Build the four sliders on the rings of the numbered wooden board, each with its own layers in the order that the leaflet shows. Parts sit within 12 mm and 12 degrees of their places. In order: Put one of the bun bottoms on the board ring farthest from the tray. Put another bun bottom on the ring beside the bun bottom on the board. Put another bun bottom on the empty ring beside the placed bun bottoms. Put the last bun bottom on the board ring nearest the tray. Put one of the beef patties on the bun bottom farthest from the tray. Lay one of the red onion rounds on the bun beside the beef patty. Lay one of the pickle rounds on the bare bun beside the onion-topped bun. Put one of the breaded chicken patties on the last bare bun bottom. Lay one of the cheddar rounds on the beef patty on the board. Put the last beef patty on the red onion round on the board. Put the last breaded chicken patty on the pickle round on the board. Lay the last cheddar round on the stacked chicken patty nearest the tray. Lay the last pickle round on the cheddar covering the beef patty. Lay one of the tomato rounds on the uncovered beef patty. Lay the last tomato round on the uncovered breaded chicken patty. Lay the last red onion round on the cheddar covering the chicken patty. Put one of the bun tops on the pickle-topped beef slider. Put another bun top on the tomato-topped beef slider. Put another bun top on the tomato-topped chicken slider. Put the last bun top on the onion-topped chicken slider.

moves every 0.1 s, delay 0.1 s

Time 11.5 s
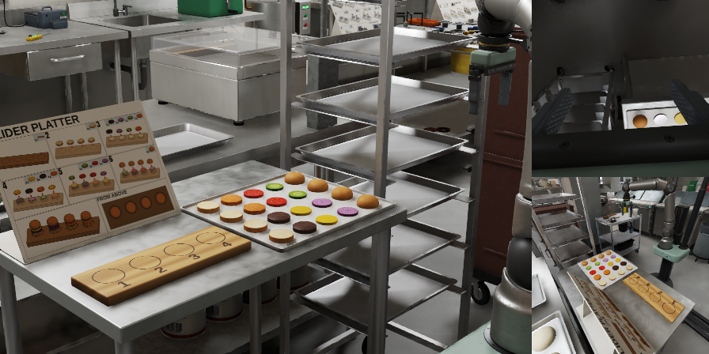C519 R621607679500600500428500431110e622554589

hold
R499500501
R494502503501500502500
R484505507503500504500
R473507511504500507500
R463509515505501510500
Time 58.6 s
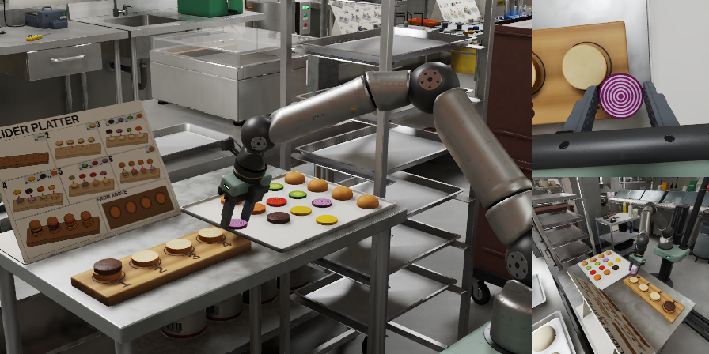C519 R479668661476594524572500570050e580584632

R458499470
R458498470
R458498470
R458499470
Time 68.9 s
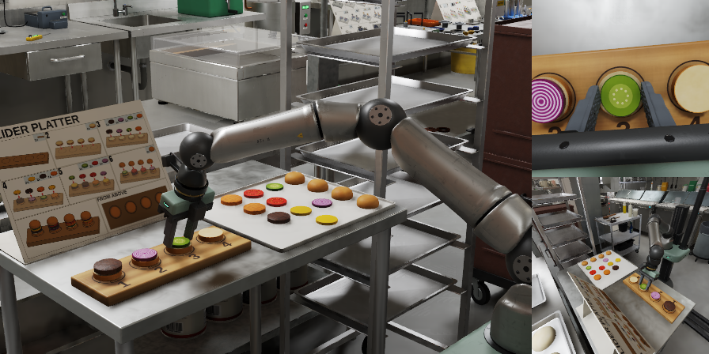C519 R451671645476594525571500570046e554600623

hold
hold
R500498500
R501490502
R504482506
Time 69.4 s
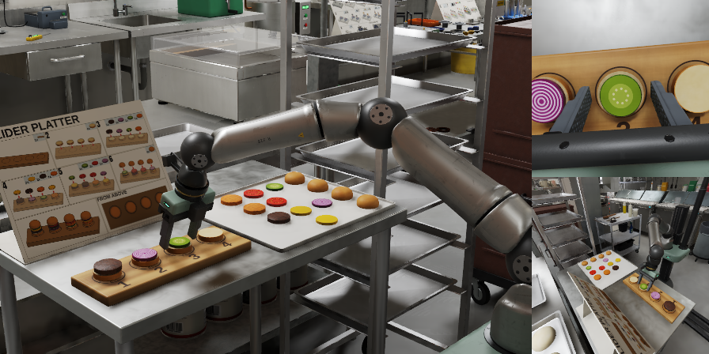C519 R451671645476594525571500570067e554600623

R511482518
R517488531
R522495539
R524501541
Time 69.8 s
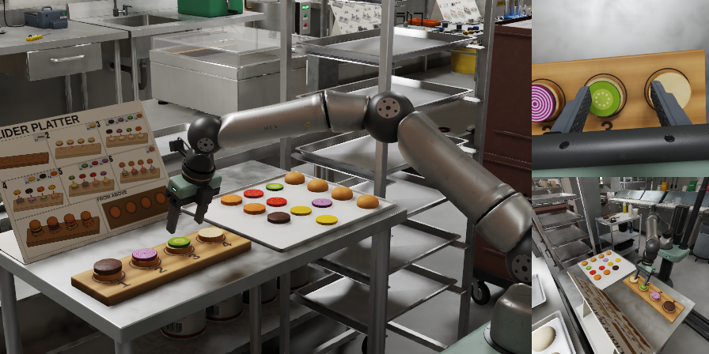C519 R456664653476594525571500570067e559597626

R524504542
R524505543500501499500
R525505543
R525504543
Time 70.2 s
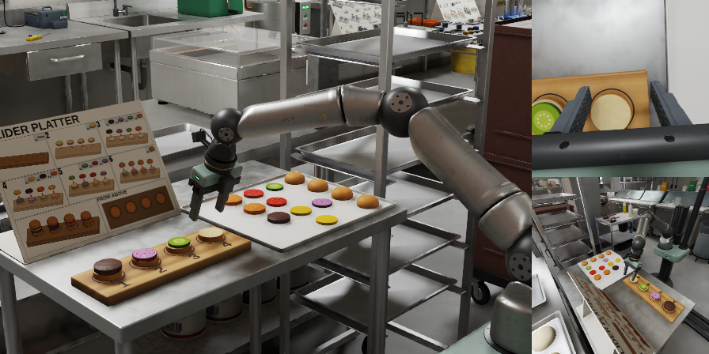C519 R466665672476594525571500570067e567597634

R525503543
R524504543
R524505543
R524504542
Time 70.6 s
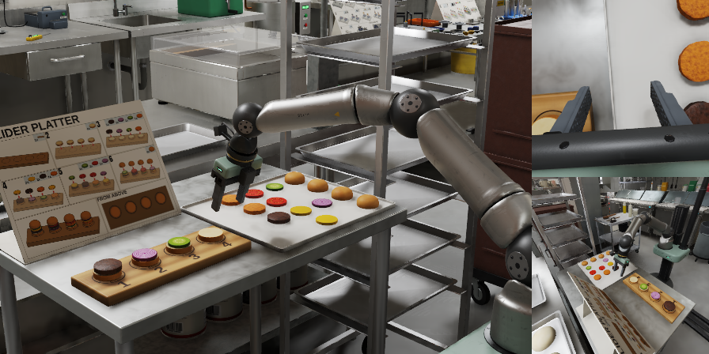C519 R477667691476594525572500570067e574600642

R523504539
R520505536500501500500
R516506528
R511506519
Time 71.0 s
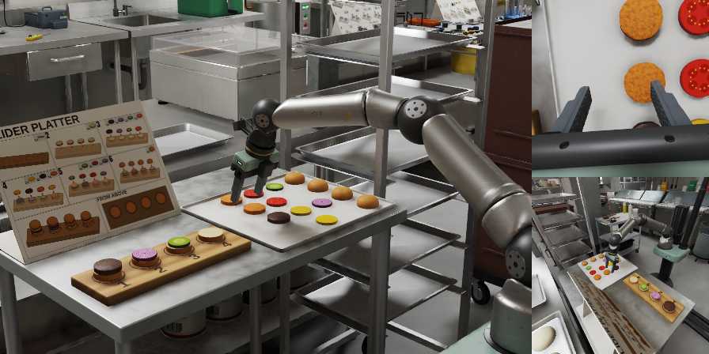C519 R487669708477594524572500569067e579605648

R506504510
hold
hold
hold
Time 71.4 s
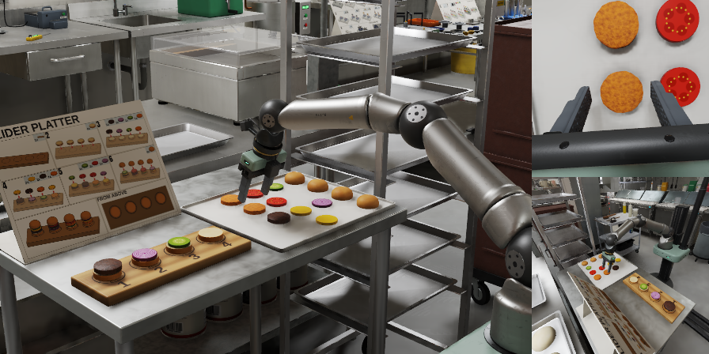C519 R490671713477594525572500569067e580608650

R500510500
R500520500
R500520500
R500513499
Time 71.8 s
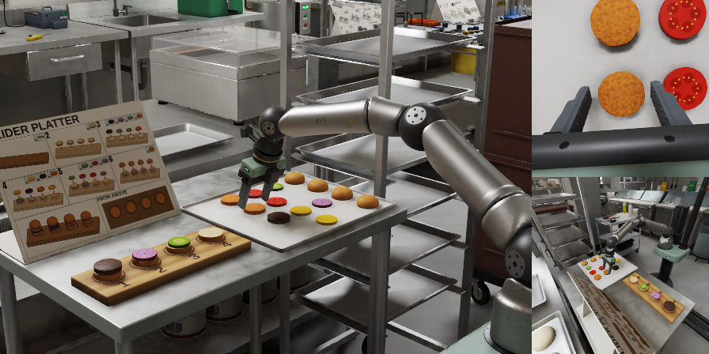C519 R490676713477594525572500569067e580609650

R500506500
hold
R500500500
hold
R500500500500500500487
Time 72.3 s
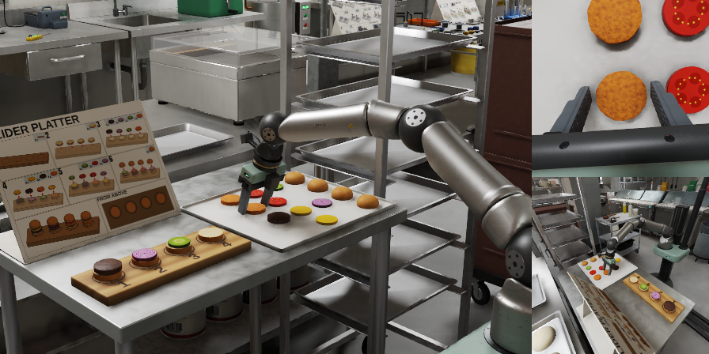C519 R490679713477594525572500569067e580610651

hold
hold
hold
R500498500
R500487500
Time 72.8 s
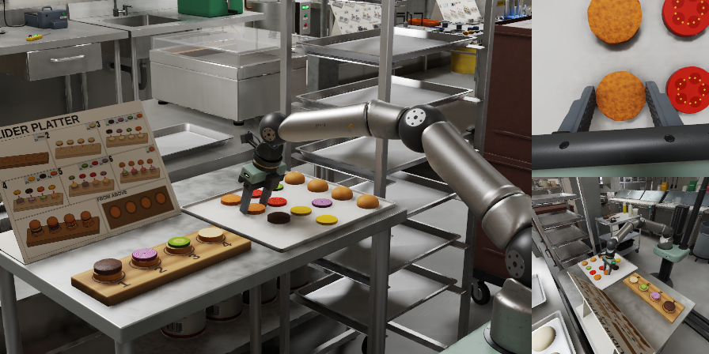C519 R490679713477594525572500569056e580610651

R500476500
R500481500
hold
R500500500
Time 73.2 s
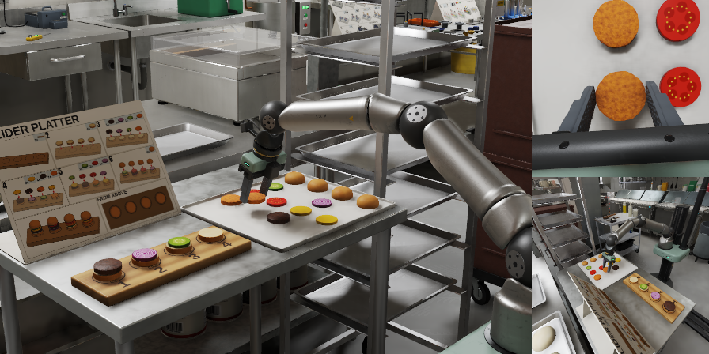C519 R490672713477594525572500569056e580608650

hold
R499500498
R496499490
R491498481
R487496470
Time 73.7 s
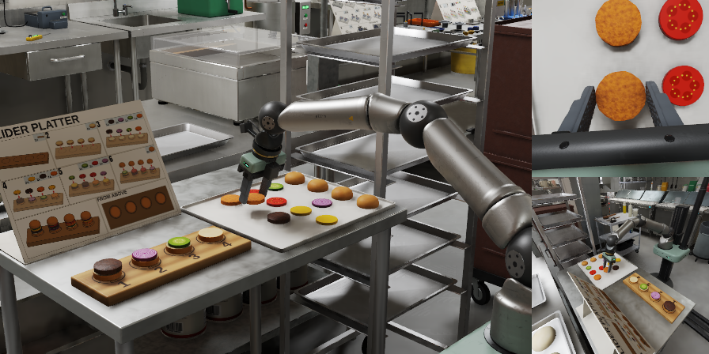C519 R490672712477594525572500569056e580607649

R483496462
R481494458500499500500
R480495456
R480495454e490484482
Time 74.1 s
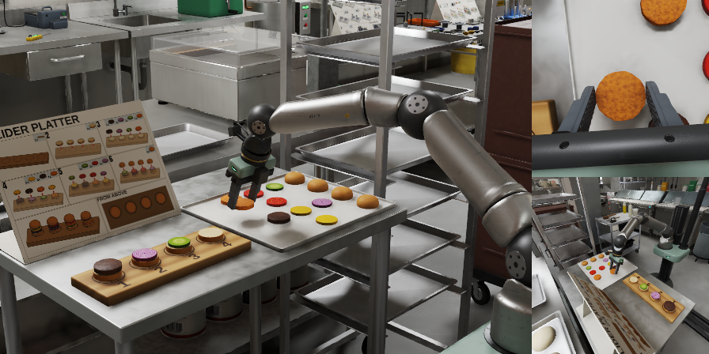C519 R483670696476594525572500570056e578601644

R480495453e488485481
R480495454e488488482
R480496456e487492483
R482500461e488494484
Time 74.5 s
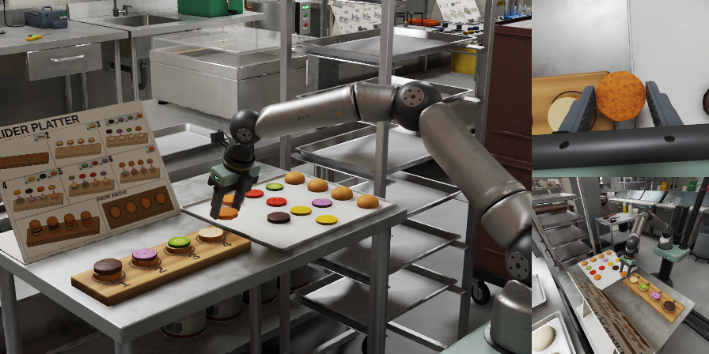C519 R474668676476594525572500570056e573594636

R486505468499499500500
R491507481
R496509491
R499507497
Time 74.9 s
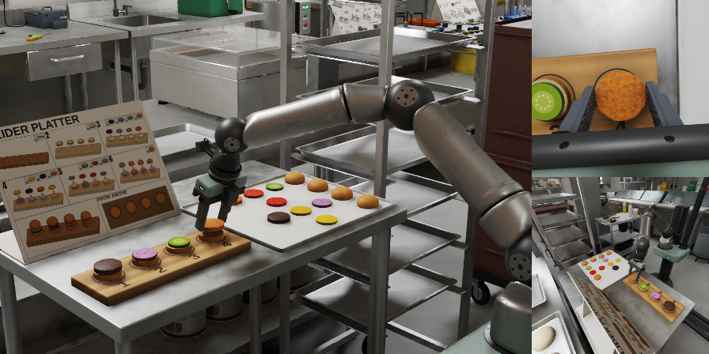C519 R467669662476594524571500570056e568593631

hold
hold
hold
R500500501501500500511
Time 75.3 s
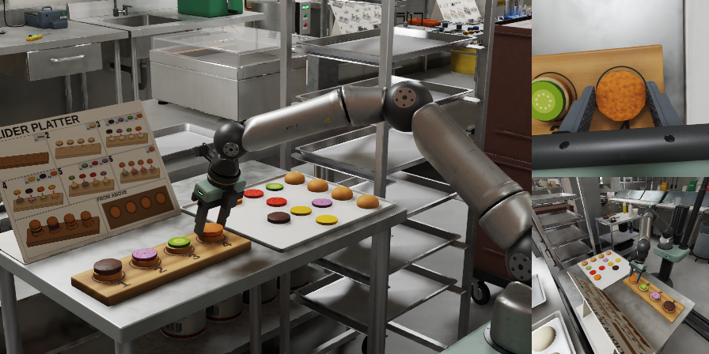C519 R467671661476594524571500570056e568594631

hold
hold
hold
R501494500
R502485501
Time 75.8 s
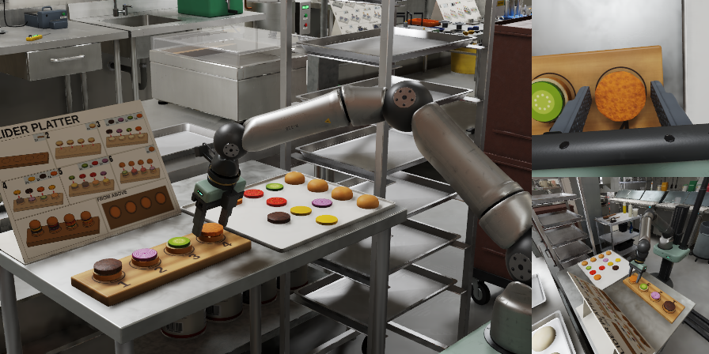C519 R467671661476594525571499570067e568593631

R509479505500500501500
R521478511
R532484517501499501500
R538496520502498501500
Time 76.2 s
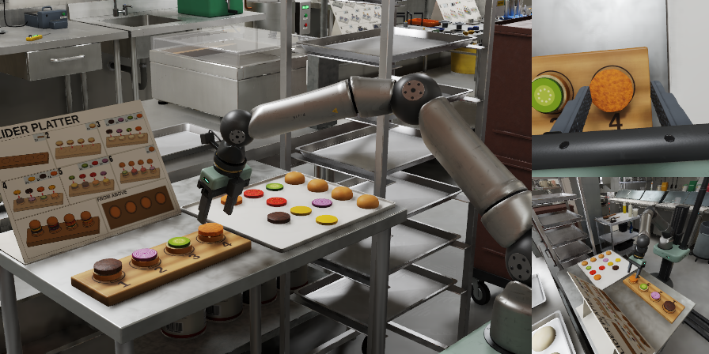C519 R472663664475594525571500570067e573589631

R541504522502497502500
R543506523502497502500
R544506523502497502500
R542506522502497503500
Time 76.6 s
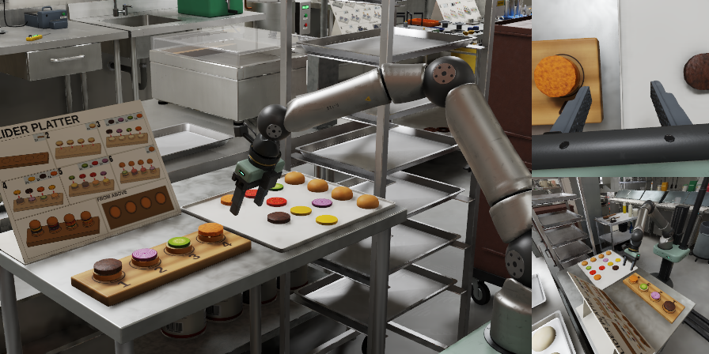C519 R490663673472592527568500573067e589581633

R543506523502497503500
R543506523502497502500
R543506522502498502500
R543506523502498502500
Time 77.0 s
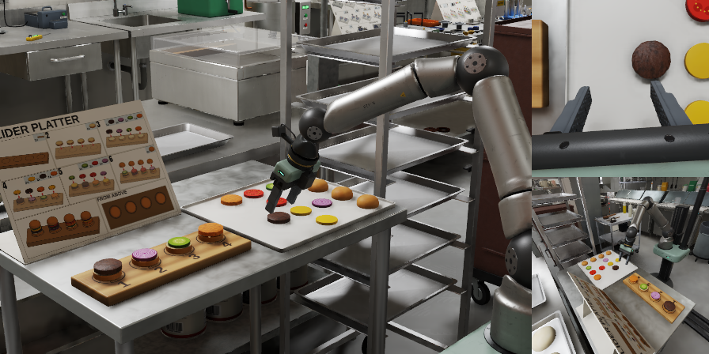C519 R509665683467590529565500576067e605577634

R541506522501498502500
R538507520501498502500
R531507516
R523507513501499501500
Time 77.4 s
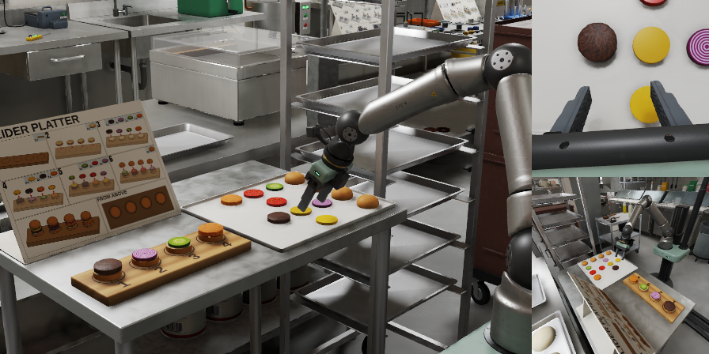C519 R527668693463588530562500578067e619576635

R514506508
R506503503
hold
hold
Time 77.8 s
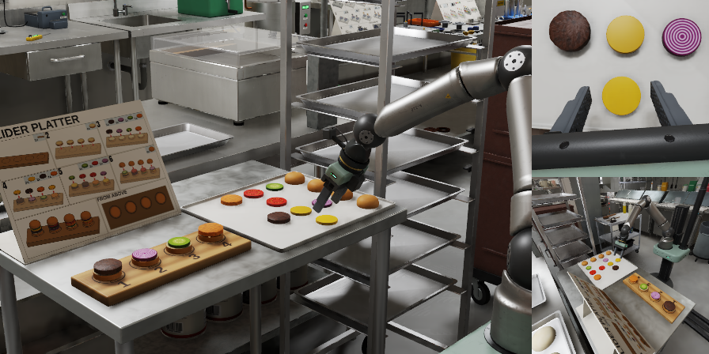C519 R534670696461587530562500579067e624577636

hold
R500511500
R500521500
R500520500
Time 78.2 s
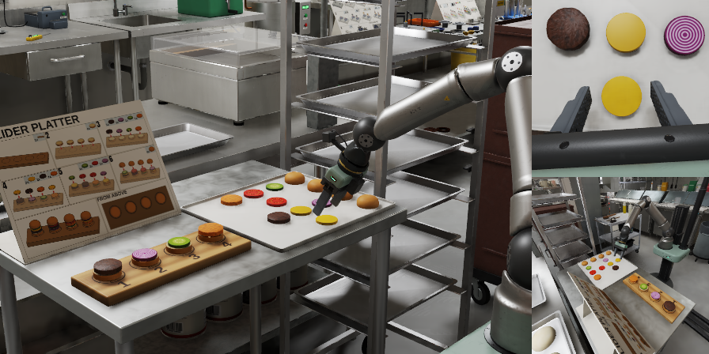C519 R534674696462587530562500579067e624578637

R500513500
R500507500
hold
hold
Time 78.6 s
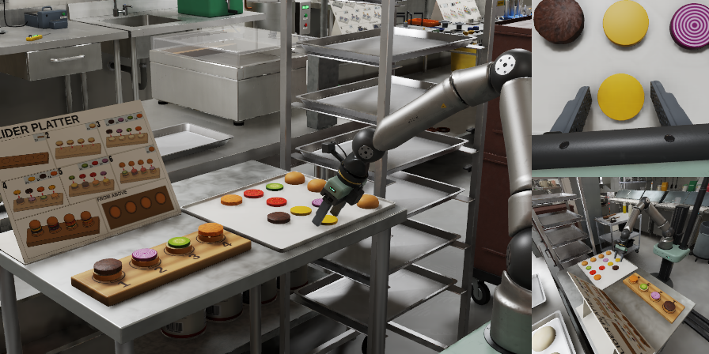C519 R534679696462587530562500579067e622579639

hold
R500500500500500500484
hold
hold
hold
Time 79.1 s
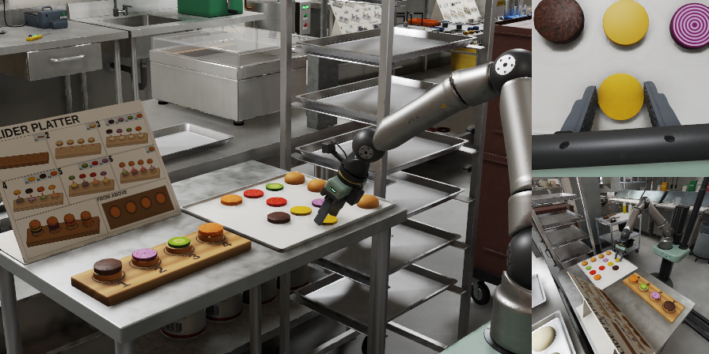C519 R534679696462587530562500579052e622579639

R500492500
R500479500
R500478500
R500489500
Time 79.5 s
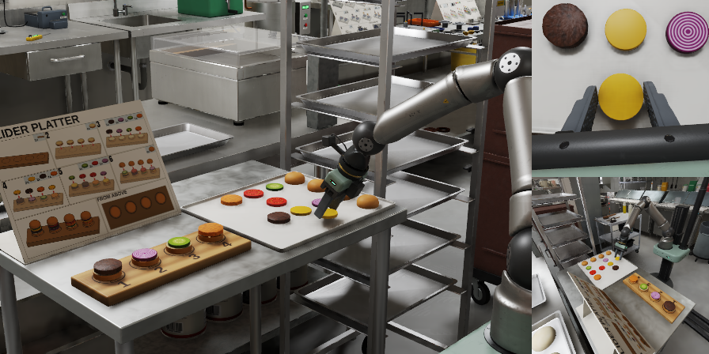C519 R534673696462587530562500579051e623578637

hold
hold
hold
R495493495
R488486489
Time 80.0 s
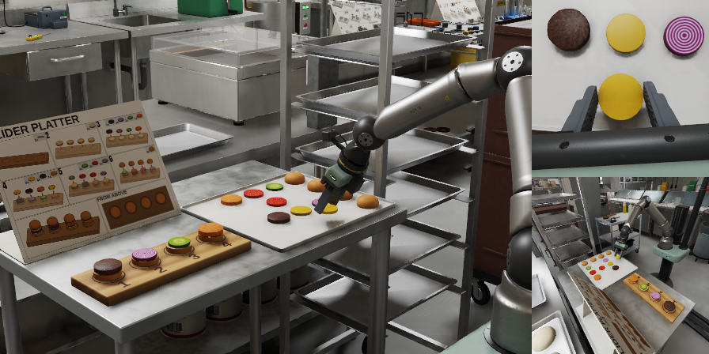C519 R534672696462587530562500579051e624578637

R478487479
R470493471500499500500
R464497466
R461497465500499500500
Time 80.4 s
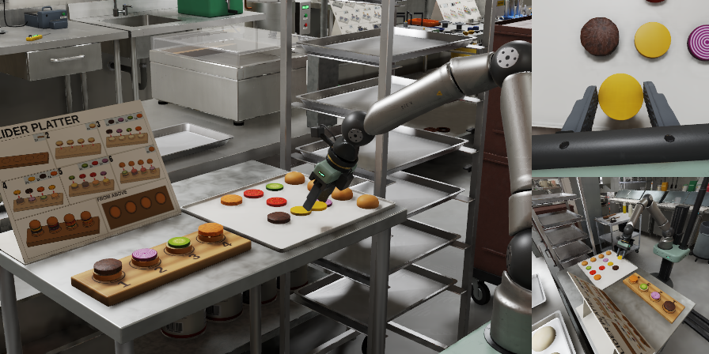C519 R525667688461587530561500579051e618574633

R460498464500499500500
R460498465500498500500
R459498466
R458499466500499500500
